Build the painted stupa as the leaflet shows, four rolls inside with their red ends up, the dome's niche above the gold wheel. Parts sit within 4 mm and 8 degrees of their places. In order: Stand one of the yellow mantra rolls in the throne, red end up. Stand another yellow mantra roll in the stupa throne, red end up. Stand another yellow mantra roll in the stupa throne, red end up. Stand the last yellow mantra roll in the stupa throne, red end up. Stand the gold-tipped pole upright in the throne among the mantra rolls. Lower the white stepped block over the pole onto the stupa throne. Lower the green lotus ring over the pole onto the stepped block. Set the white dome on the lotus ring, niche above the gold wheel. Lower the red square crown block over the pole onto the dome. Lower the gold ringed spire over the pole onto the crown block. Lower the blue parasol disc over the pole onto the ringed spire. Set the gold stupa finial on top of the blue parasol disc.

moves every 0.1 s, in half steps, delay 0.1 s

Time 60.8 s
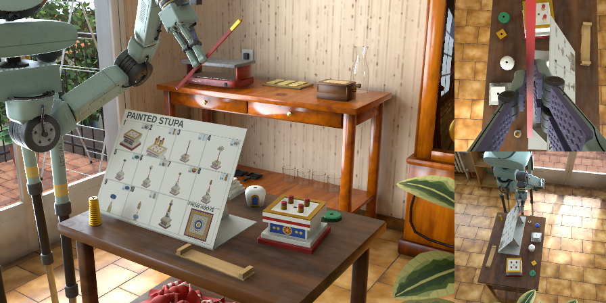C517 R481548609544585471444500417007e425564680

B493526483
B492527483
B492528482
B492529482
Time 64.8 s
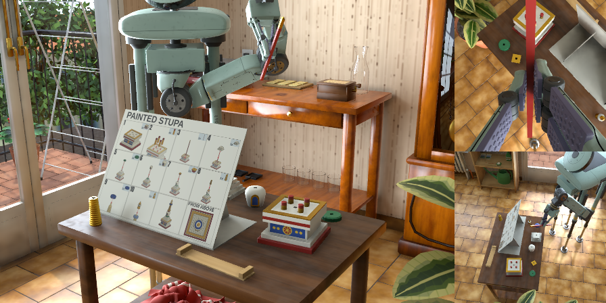C517 R528548632511585448402500480007e538564721

B487546471
B488546471
B488546470
B487545471
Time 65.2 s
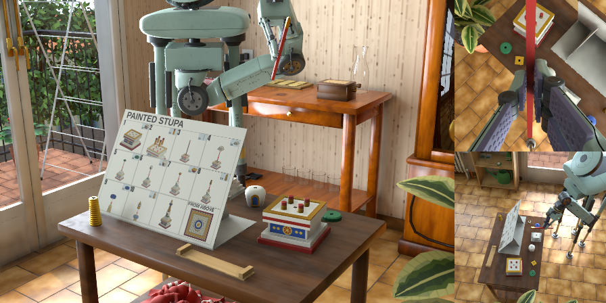C517 R534548632506585447401500489007e552564719

B487545471
B488544472
B488543473
B488544473
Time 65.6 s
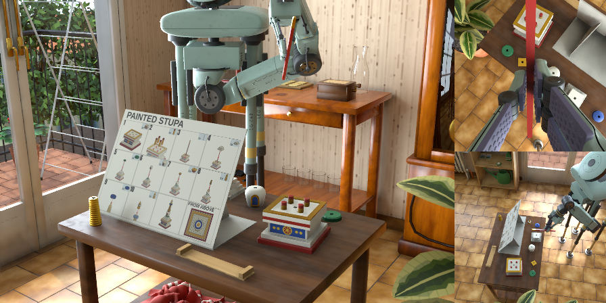C517 R540548631501585447400500498007e566564717

B488543473
B488542473
B488541473
B489540474
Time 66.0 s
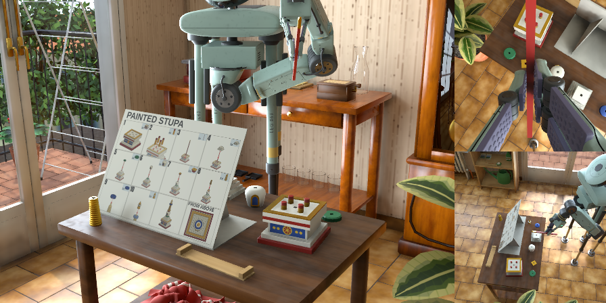C517 R545548630497585447400500506007e579564714

B489540475
B489540475
B489538476
B489537476
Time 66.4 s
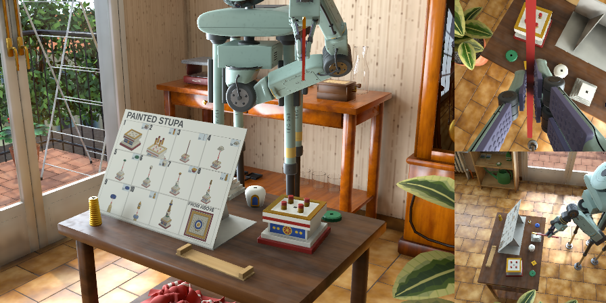C517 R551548629493585448401500514007e590564709

B490537476
B490536477
B490535478
B490535478
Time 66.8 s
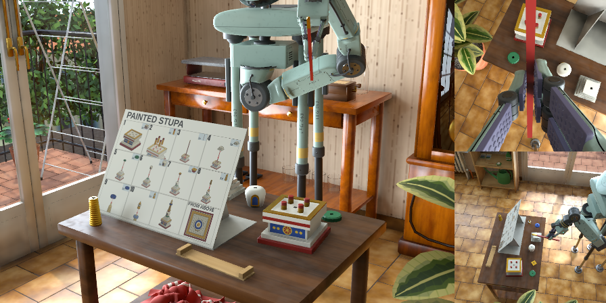C517 R555548627489585448402500521007e600564705

B490534479
B491532479
B491531480
B492530481
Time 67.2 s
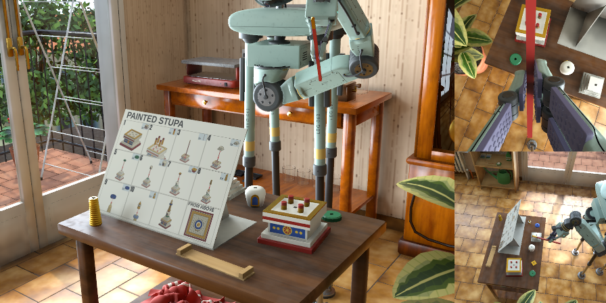C517 R560548625485585449404500528007e610564700

B492529482
B492527482
B492527483
B492525484
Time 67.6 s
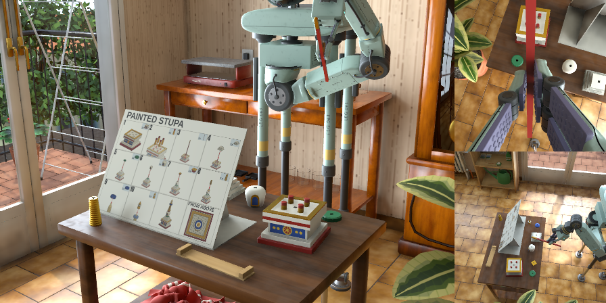C517 R563548624483585450406500533007e617564695

B493524485
B494523485
B494522486
B494521487
